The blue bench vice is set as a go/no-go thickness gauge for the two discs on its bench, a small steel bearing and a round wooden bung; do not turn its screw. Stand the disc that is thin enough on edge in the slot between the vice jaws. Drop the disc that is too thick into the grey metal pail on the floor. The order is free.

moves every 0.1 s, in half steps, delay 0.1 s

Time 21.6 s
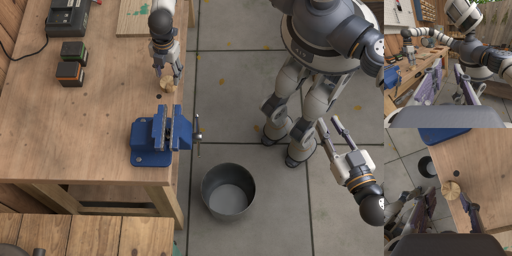C563 R457778439496599490407500536054e473719511 L563735367471506595596501529027e626754356

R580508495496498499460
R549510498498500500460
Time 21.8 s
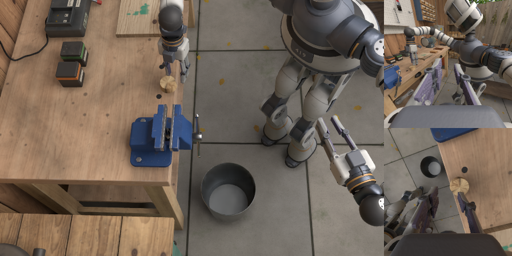C563 R464777439495599489406499535044e474718513 L563735367471506595596501529027e626754356

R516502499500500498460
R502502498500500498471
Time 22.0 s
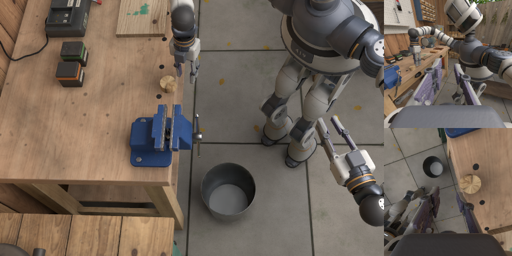C563 R471778439495599488406499535029e474717514 L563735367471506595596501529027e626754356

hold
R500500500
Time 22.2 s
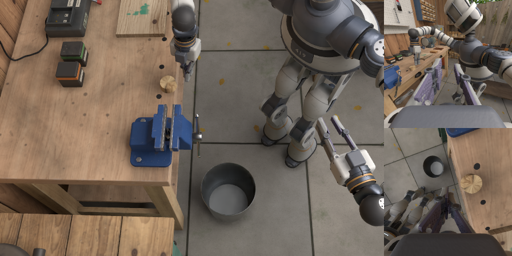C563 R471779439495599488406500535000e474717513 L563735367471506595596501529027e626754356

R487494506502500500540
R455480517504500499540
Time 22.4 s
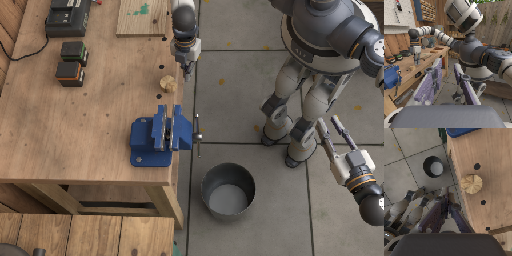C563 R471779439495599488406500535000e474717513 L563735367471506595596501529028e626754356

R431472523507500497540
R430480521507500497540
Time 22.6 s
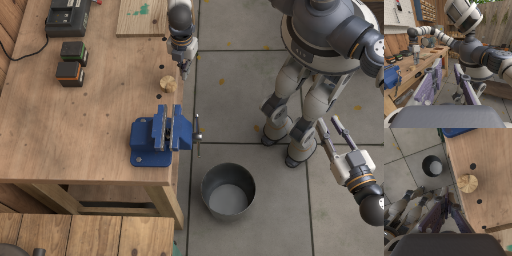C563 R467776440496599489406500535000e474718514 L563735367471506595596501529028e626754356

R441498511504500499540
R464520496504502501540
